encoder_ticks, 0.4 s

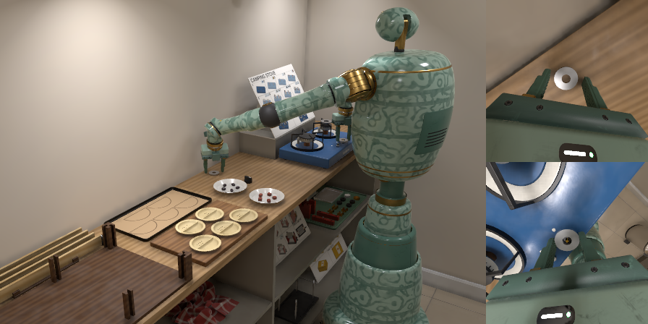R joints 59 29 -78 112 99 -117 142, 366 -89 940, 0 0 -100, -41 -91 0, 44. L joints 58 55 -70 46 111 -68 -21, 522 538 881, 24 -11 -97, -41 -91 0, 61. Torso joints 415. Base. Camera -1162 1623 1706, 75 -55 -37, -59 -81 0
2720,2375,1157,3322,3172,715,3668,44,2713,2673,1252,2574,3312,1280,1804,61,415,0,0,2048

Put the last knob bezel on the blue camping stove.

2701,2374,1156,3309,3142,732,3647,35,2708,2664,1255,2558,3311,1286,1793,61,415,0,0,2048
